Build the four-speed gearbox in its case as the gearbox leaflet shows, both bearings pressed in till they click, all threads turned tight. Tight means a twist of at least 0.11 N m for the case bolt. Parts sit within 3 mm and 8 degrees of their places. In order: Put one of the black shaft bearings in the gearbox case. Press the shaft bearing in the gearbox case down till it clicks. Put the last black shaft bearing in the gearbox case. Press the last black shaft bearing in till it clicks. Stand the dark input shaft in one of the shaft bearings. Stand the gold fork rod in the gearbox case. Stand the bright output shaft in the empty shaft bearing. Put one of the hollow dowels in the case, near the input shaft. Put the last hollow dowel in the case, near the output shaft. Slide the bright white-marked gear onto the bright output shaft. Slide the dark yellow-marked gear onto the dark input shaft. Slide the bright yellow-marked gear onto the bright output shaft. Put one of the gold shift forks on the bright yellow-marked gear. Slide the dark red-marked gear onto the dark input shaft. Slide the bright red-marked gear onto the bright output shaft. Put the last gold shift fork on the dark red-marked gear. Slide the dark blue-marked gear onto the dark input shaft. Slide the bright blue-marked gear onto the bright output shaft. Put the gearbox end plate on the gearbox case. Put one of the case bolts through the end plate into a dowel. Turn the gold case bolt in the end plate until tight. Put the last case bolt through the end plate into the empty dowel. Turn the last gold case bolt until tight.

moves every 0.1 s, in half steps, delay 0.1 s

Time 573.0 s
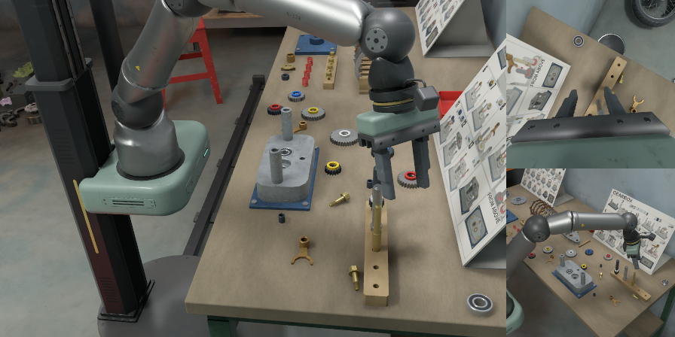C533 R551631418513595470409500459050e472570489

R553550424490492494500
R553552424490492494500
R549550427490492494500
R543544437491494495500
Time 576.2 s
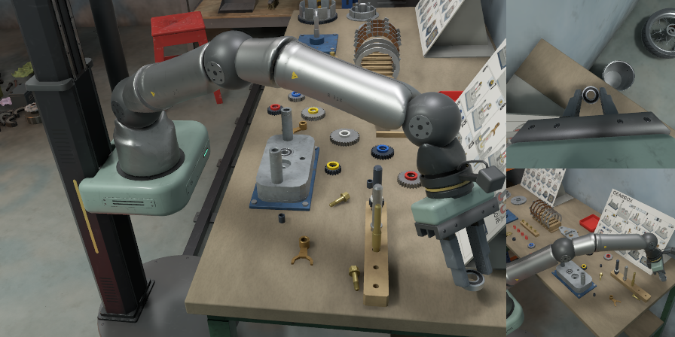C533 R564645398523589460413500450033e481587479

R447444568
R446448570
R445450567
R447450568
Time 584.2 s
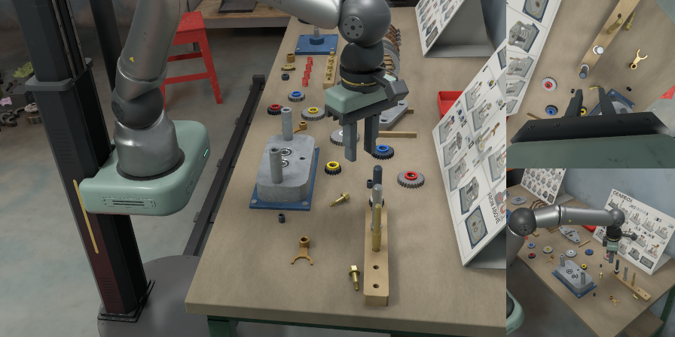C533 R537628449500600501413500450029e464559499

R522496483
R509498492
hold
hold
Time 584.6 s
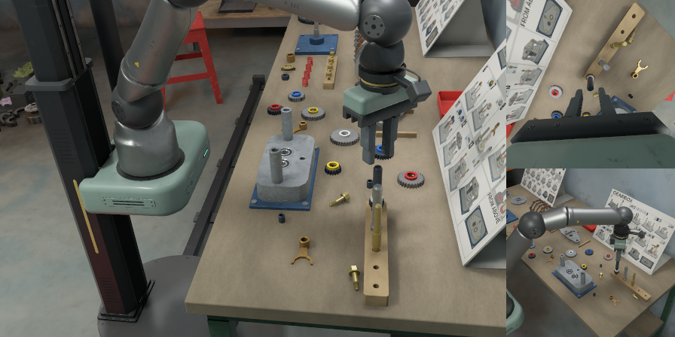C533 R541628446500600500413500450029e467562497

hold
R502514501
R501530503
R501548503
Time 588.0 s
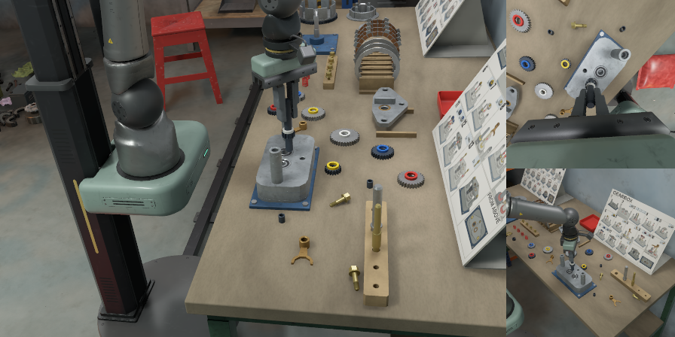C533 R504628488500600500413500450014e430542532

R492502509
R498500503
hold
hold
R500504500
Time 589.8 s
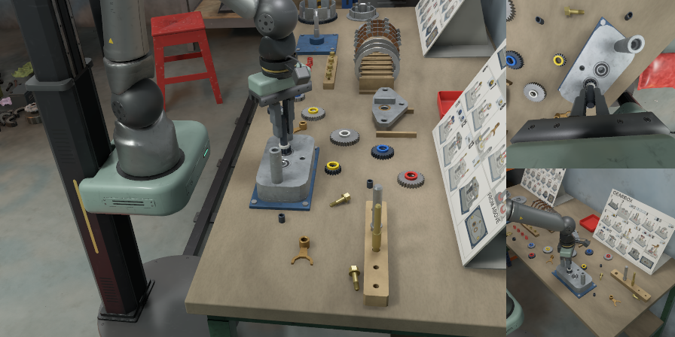C533 R503638490500600500413500450014e431542530

hold
hold
hold
R500490500
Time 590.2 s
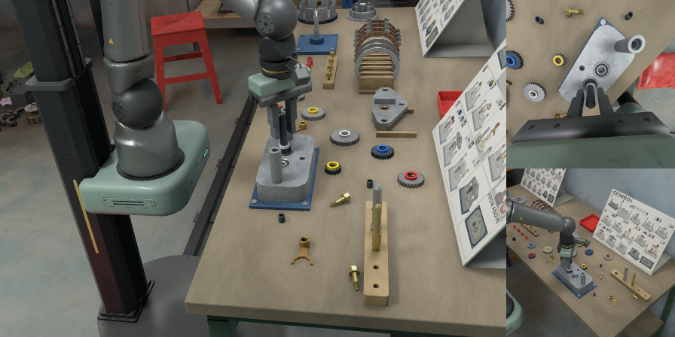C533 R503638490500600500413500450025e432542530

R500474500
R501458498
R502448497
R505452491
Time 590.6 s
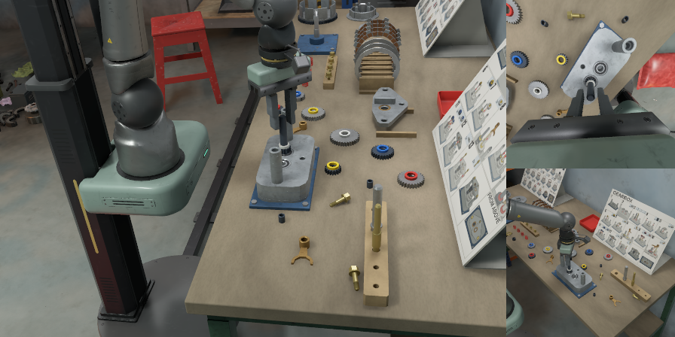C533 R503630489500600500413500450025e429542532

R507468483
R516484465
R528494440
R539500421
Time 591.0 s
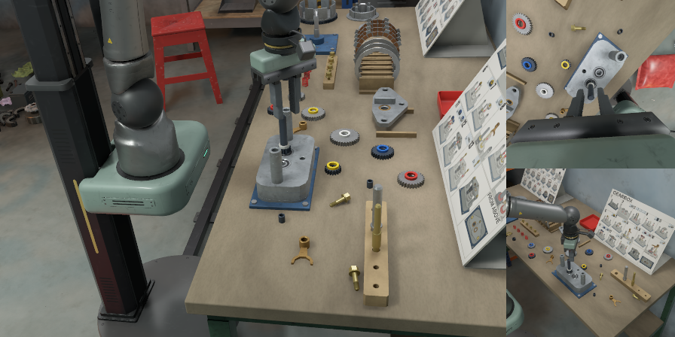C533 R507625482500600500413500450025e433542528

R541504413
R542504411
R542504411e550524434
R544504412
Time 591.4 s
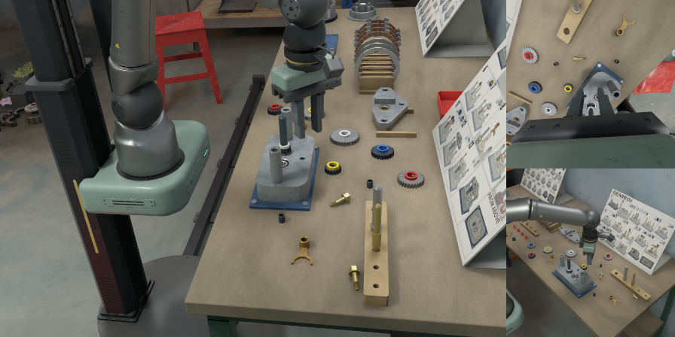C533 R517626462500600500413500450025e446547514

R542504411
R544504412
R542504411
R542504411
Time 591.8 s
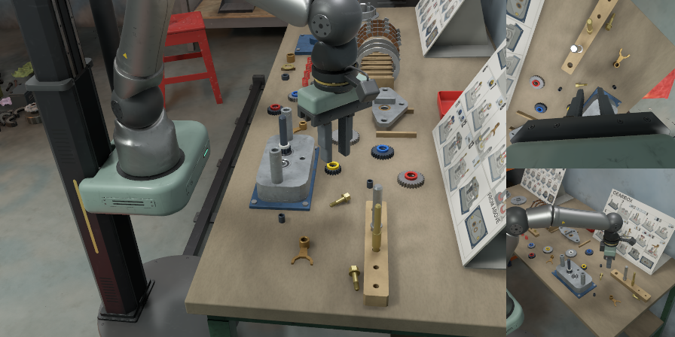C533 R526627442500600501413500450025e458556500

R542504411
R539504421
R534502434
R524502451
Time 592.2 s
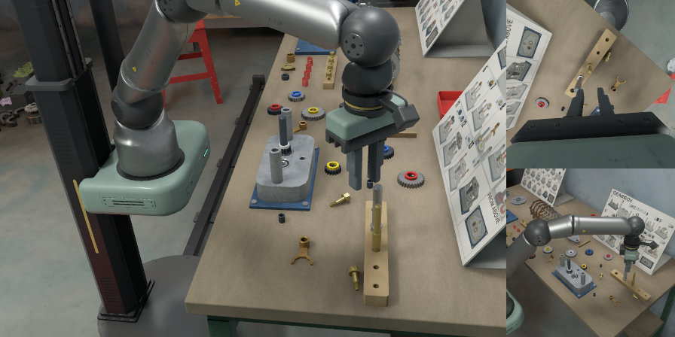C533 R534627425500600500413500450025e468569486

R516502468
R509500484
hold
R500500500
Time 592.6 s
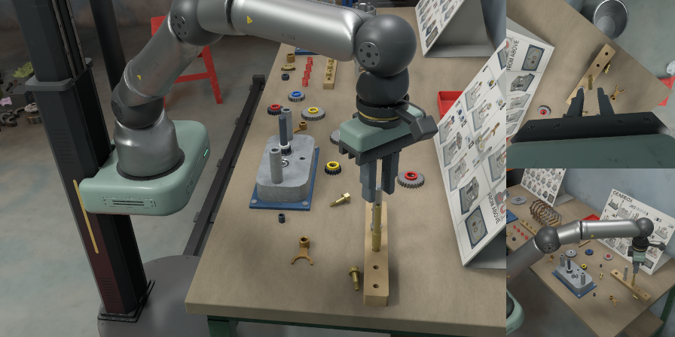C533 R537627420500600500413500450025e472574483

hold
hold
R500514500
R502530501
R503548499
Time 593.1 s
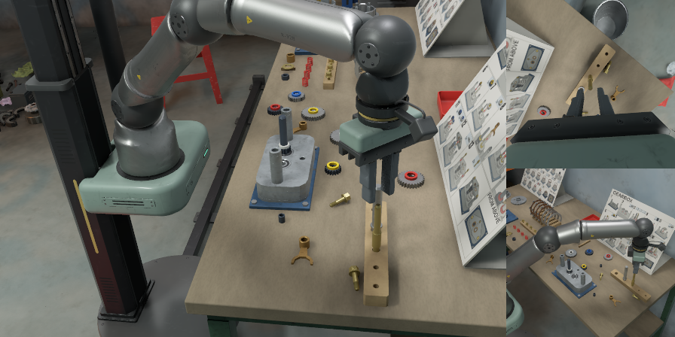C533 R536630420500600500413500450025e471574483

R500558500
R500550500
R500534500
R500518500
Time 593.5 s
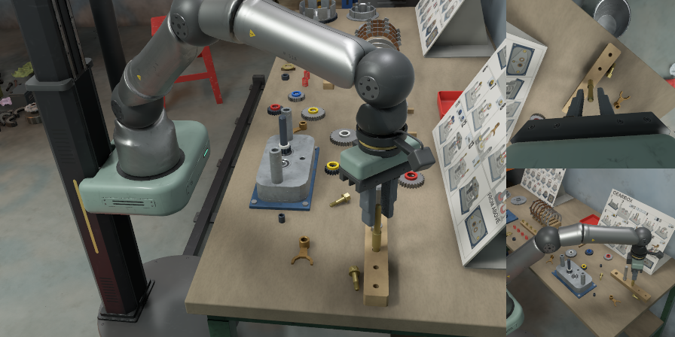C533 R537640420500600500413500450025e472574482

hold
hold
R500500500500500500475
hold
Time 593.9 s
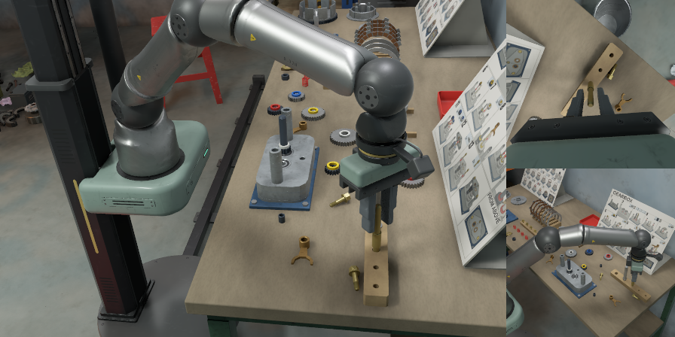C533 R537642420500600500413500450014e472574482

hold
hold
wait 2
R500482500
R500462500
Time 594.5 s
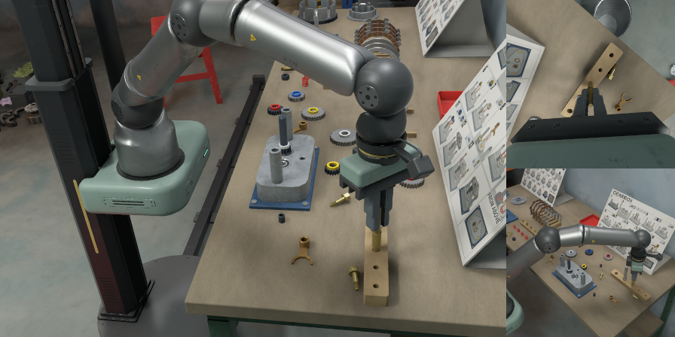C533 R537641420500600500413500450009e471574482

R498444503
R497440510
R493450517
R488468528
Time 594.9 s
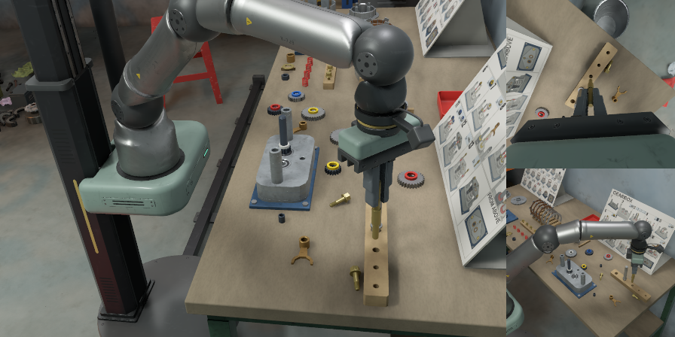C533 R536629422500600500413500450009e470572485

R479484552
R470492575
R465496588
R464500590
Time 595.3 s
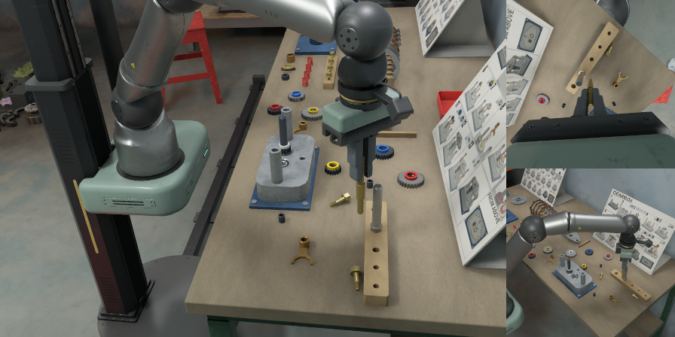C533 R530627437500600500413500450009e462559496

R463500592
R461500591
R463500592
R464502590
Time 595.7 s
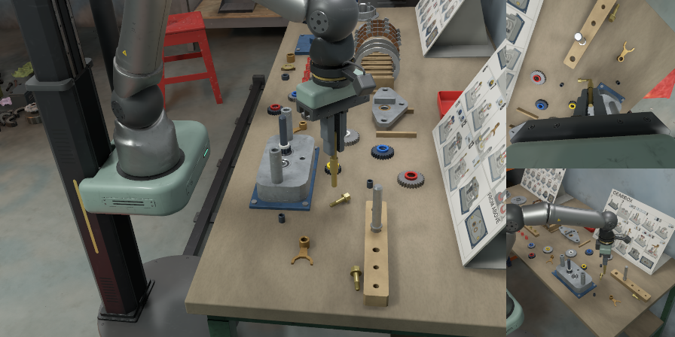C533 R522627458500600500413500450009e451549511

R463502592
R465500588
R470500575
R475502559
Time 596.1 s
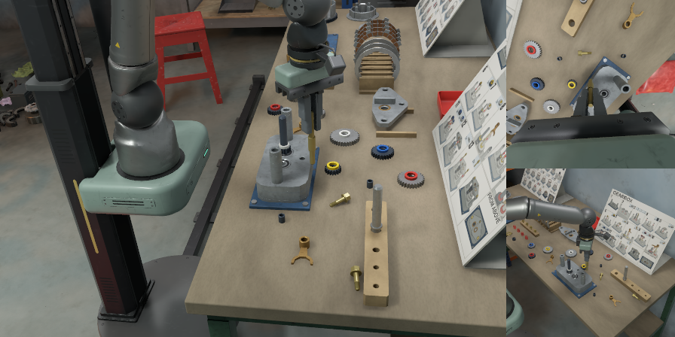C533 R514627477500600500413500450009e440544523

R483502541
R490502525
R497502510
R498500503
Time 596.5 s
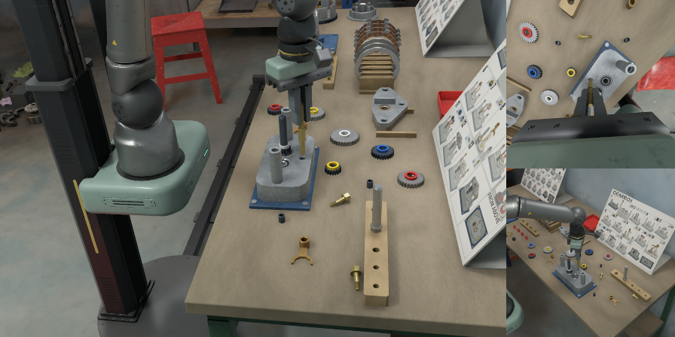C533 R512628483500600500413500450009e437543526

hold
hold
R500506500
R500514500
R500516500
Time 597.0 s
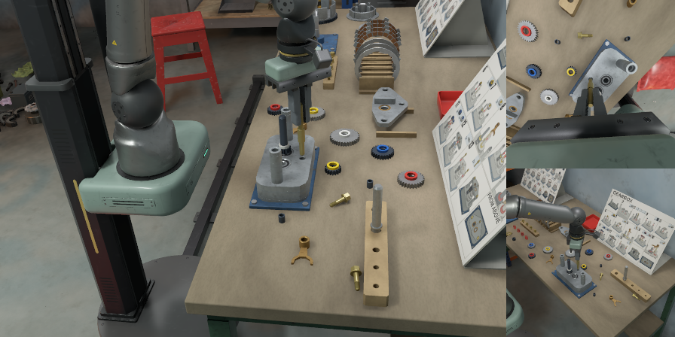C533 R512630483500600500413500450009e437543526

R500516500
R500518500
R500522500
R500522500
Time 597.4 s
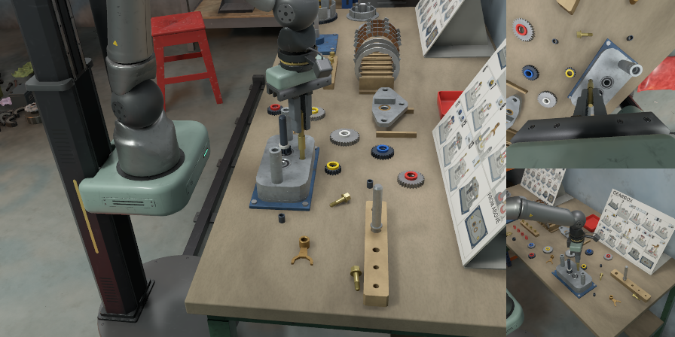C533 R512634483500600500413500450009e438543525

R500520500
R500518500
R500516500
hold
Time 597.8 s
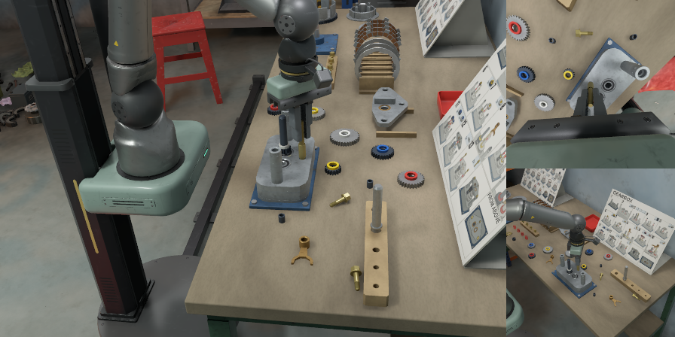C533 R512638483500600500413500450009e439544524

R500502500
hold
hold
R500502500500500500511
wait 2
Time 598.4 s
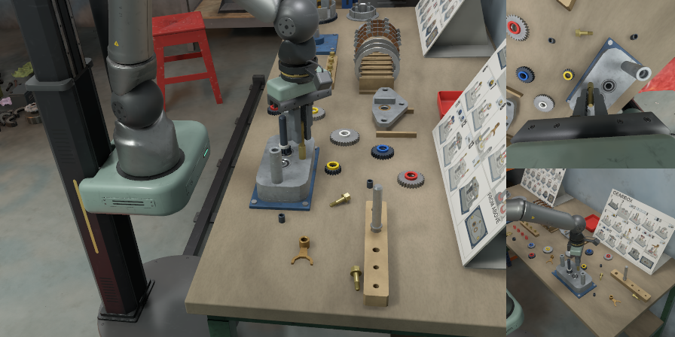C533 R512638483500600500413500450020e439544524

hold
R500490500
R500472500
R501456498
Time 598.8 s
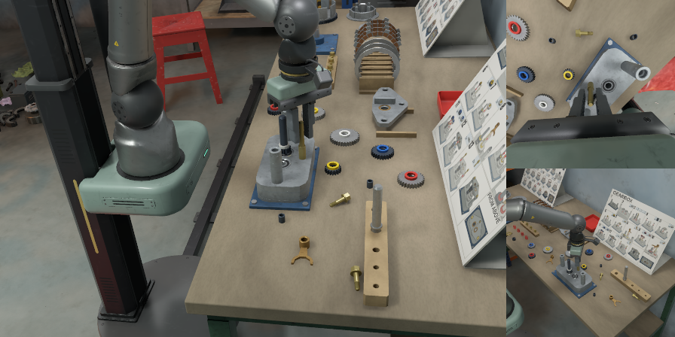C533 R512635483500600500413500450020e439543525

R503448495
R506454490
R509470484
R518486464
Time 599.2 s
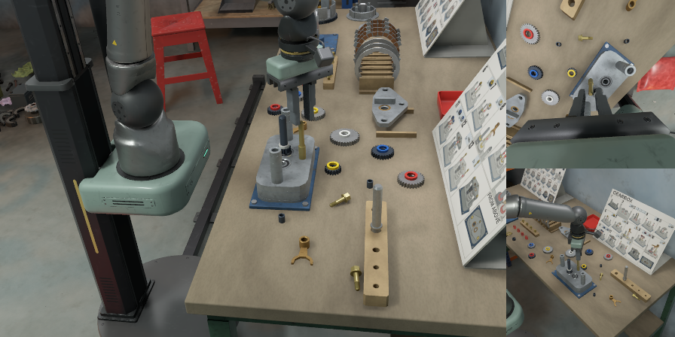C533 R513626481500600500413500450020e438543525

R533496438
R545502418500500500510e551522440
R547504411
R547504411
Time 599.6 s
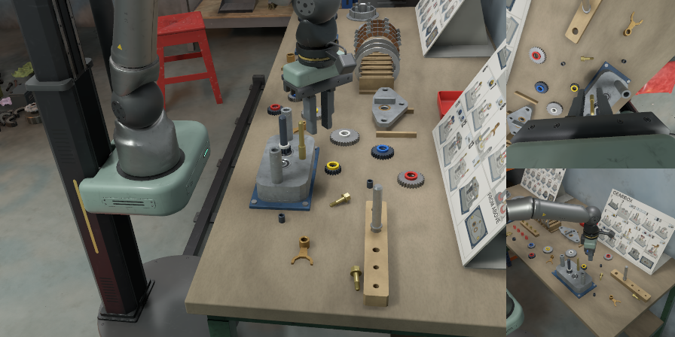C533 R521626464500600500413500450030e448548513

R548504412
R548506410
R548506410
R544504419
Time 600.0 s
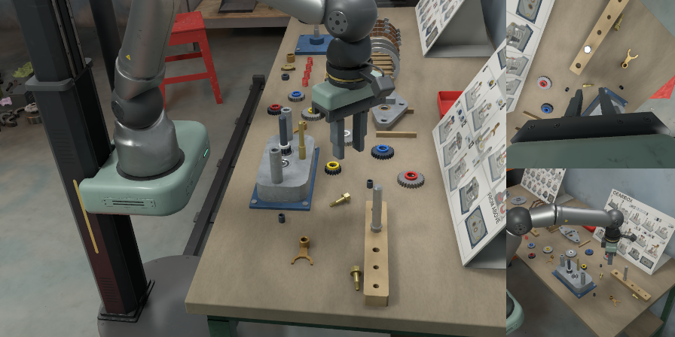C533 R532627444500600500413500450030e461557499

R535504435
R525504452
R518502469
R510500483
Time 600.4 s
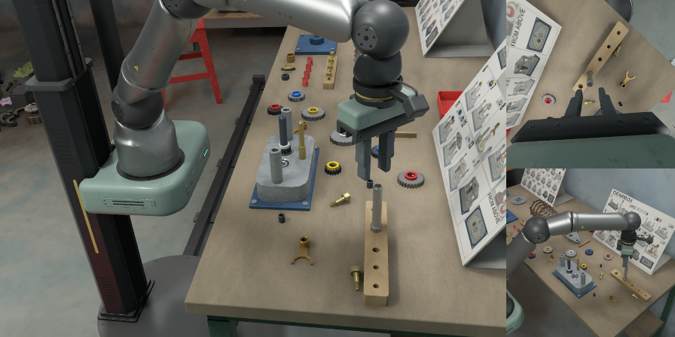C533 R538627433500600500413500450030e469566491

hold
hold
R500500500
hold
R500508500
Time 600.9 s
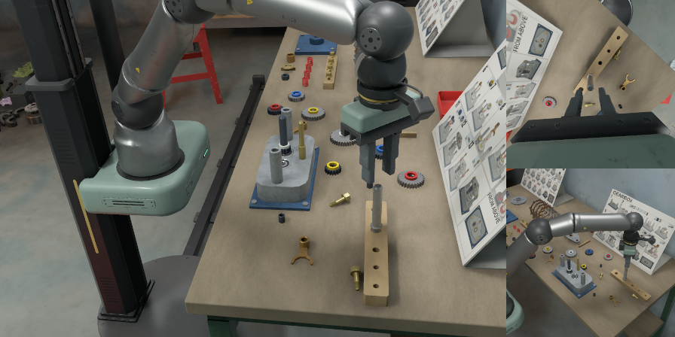C533 R539627432500600500413500450030e469567490

R500522500
R502540501
R502556501
R500556500
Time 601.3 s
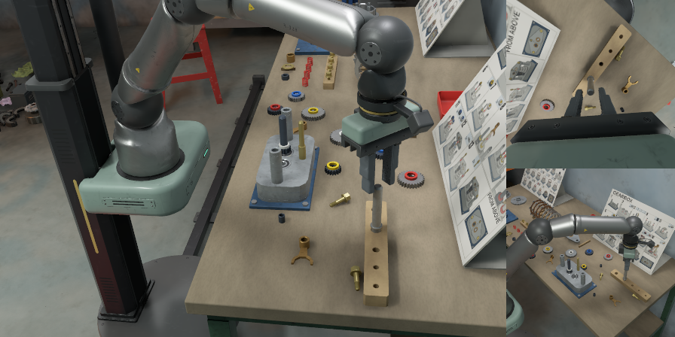C533 R539636433500600500413500450030e470567490

R500542500
R499524502
R499510502
hold
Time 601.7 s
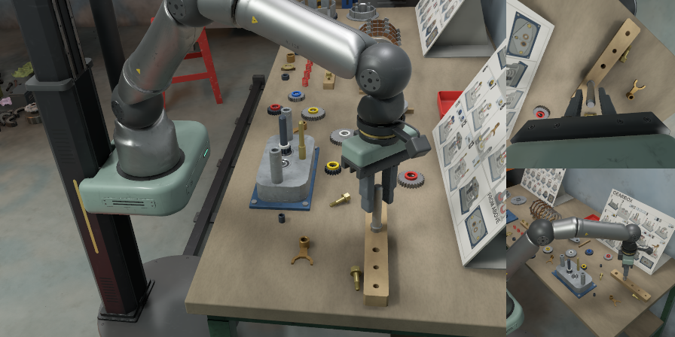C533 R539642433500600500413500450030e470568489

hold
R500500500500500500470
hold
hold
hold
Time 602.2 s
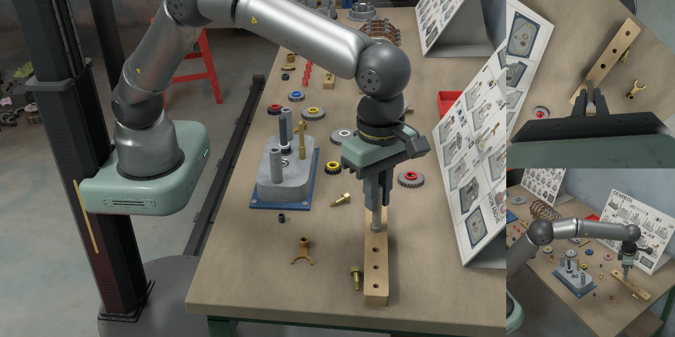C533 R539642433500600500413500450014e470568489

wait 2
R500480500
R500460500
R498444503
R494440506
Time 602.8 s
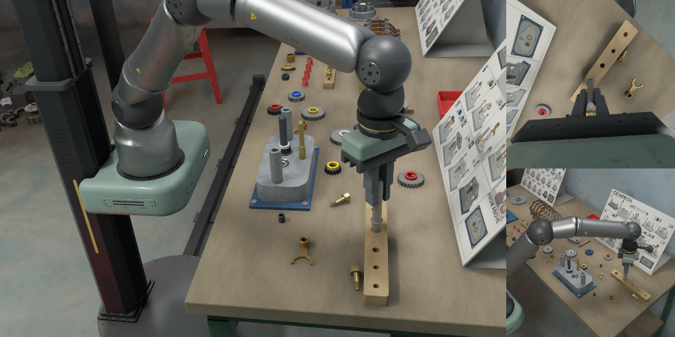C533 R539636433500600500413500450014e469567490

R490454513
R482474524
R463486548
R444492569
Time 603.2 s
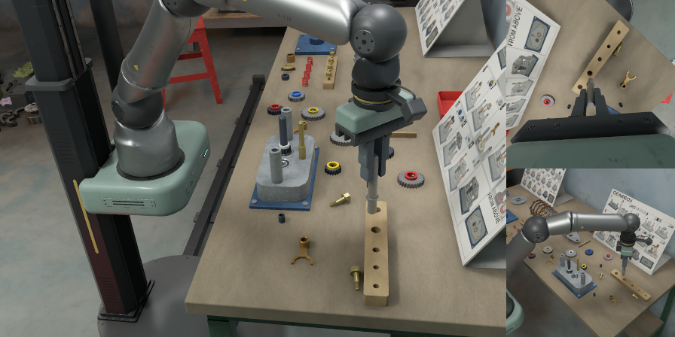C533 R535628437500600500413500450014e464560496

R435496580
R435500580
R435498580
R435498580
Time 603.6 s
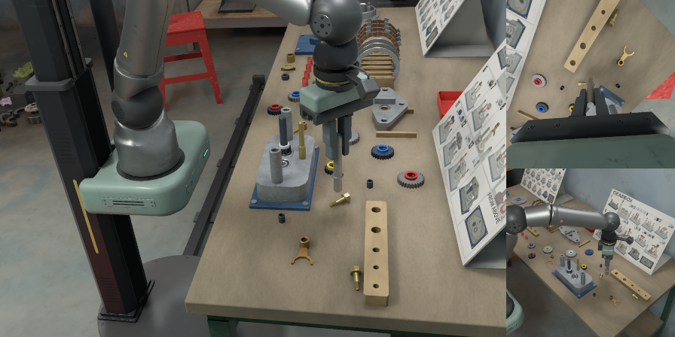C533 R521628454500600500413500450014e449549511

R434498582
R438500580
R447500568
R456500553
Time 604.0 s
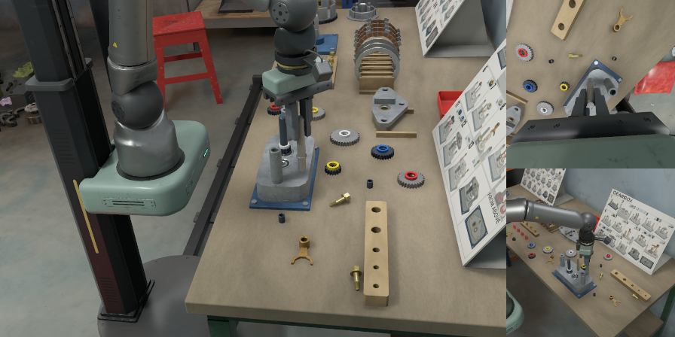C533 R507628472500600500413500450014e436543525

R470502536
R483502522
R492500509
hold
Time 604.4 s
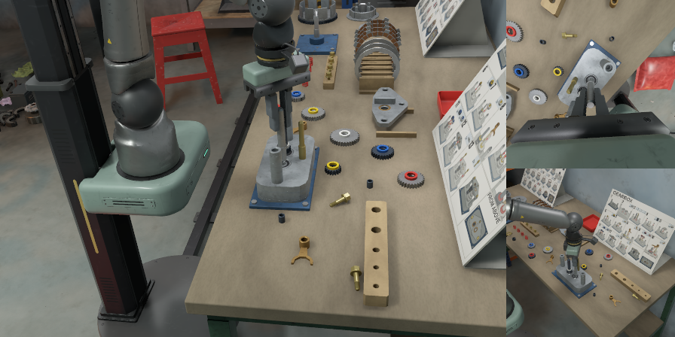C533 R501628479500600500413500450014e431542529

R500500500
hold
hold
R502506501
R501512503
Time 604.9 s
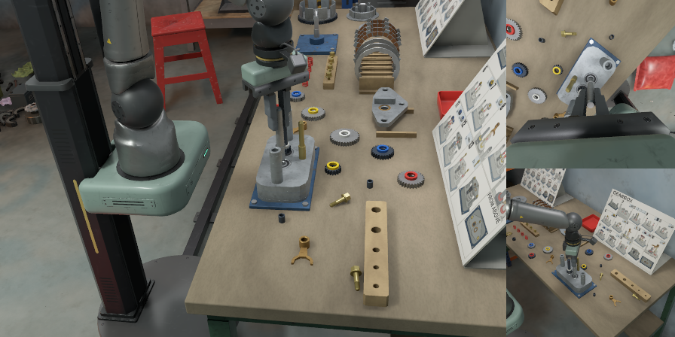C533 R501629480500600500413500450014e431542529

R499516502
R500516500
R500518500
R500520500
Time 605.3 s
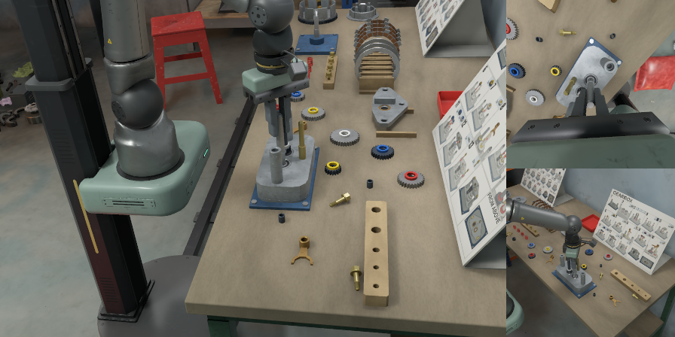C533 R501633480500600500413500450014e432542529

R500522500
R500520500
R500518500
R500514500
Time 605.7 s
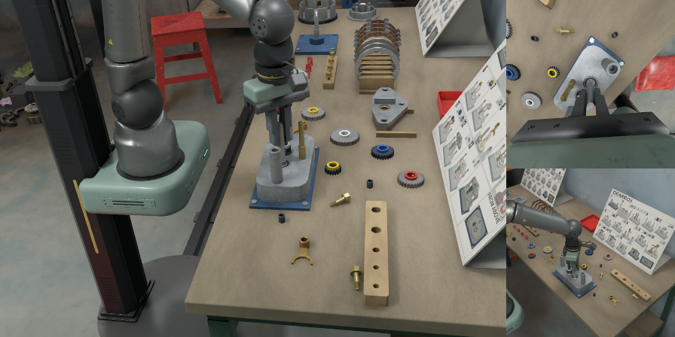C533 R501637480500600500413500450014e433542527

R500508500
hold
hold
R500502500500500500511
hold
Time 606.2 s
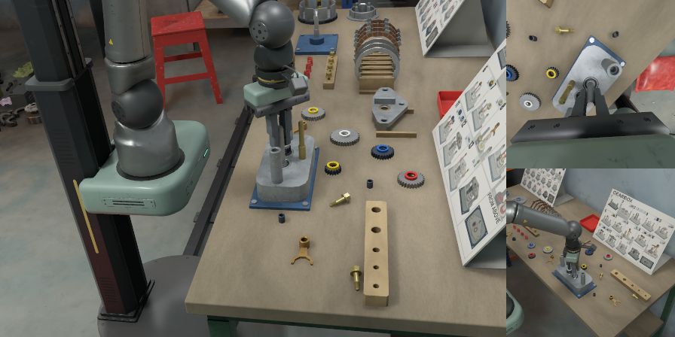C533 R501638480500600500413500450019e434542527

hold
hold
R500490500
R500472500
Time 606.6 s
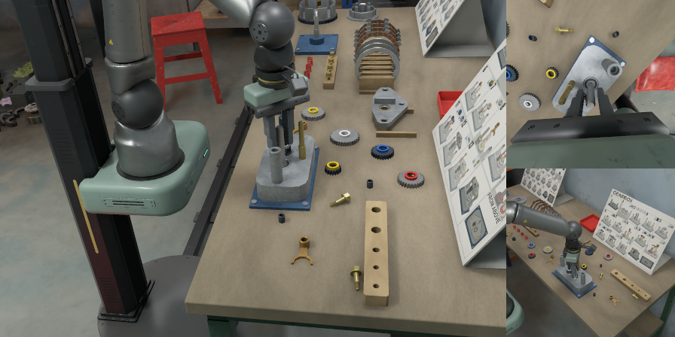C533 R501638480500600500413500450025e433542527

R500454500
R500440496
R499446490500502500500
R498468483
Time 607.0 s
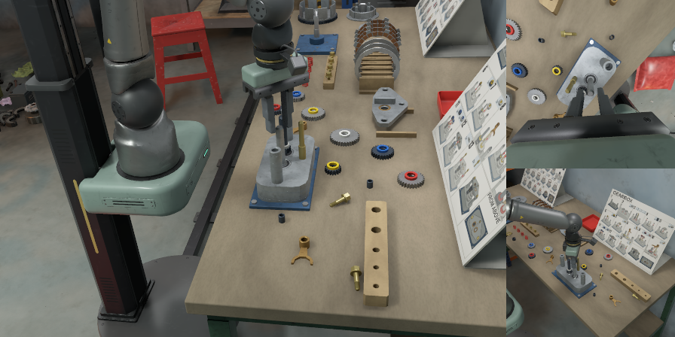C533 R501626479500600500413500451025e431542530

R498488464500506500500
R498502436500512500500
R496518419500514500503
R495534416500512500500
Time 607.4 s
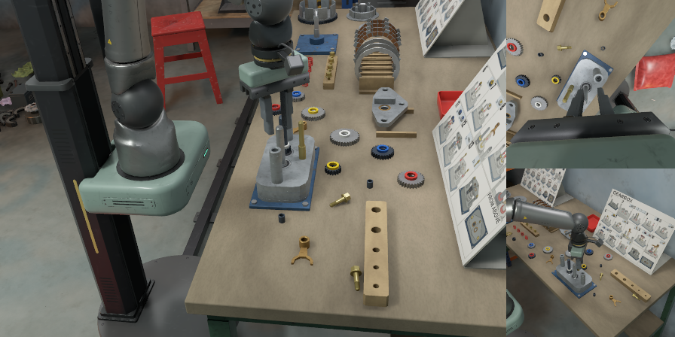C533 R501626466500600500410500457028e435543524

R497552429500510500500
R497576441500510500500e531516446
R498582455500508500500
R497572466498506499500
